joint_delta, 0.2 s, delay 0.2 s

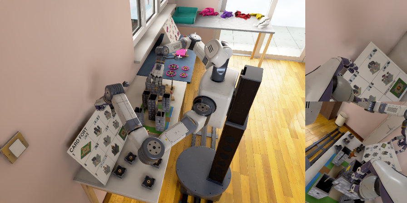R joints 106 42 -90 112 124 -61 -34, 422 -36 254, 2 4 -100, -17 99 4, 0, tips 16 39 125, 24 53 126, 7 54 126, -10 43 56, -22 42 51. L joints 95 72 -70 102 83 -80 23, 550 373 297, 0 0 -100, -99 13 0, 74, tips 15 -3 124, 24 -91 126, 7 -91 125, -10 -40 66, -21 -39 59. Torso joints 558. Base. Camera -45 977 1060, 35 -67 -65, -90 -44 -2

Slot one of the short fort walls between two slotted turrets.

R471505486515469525496500t502511497i498494498m500495498r500500500l500500500 L500500500500500500500499t500500500i500500500m500500500r500500500l500500500 B500500500
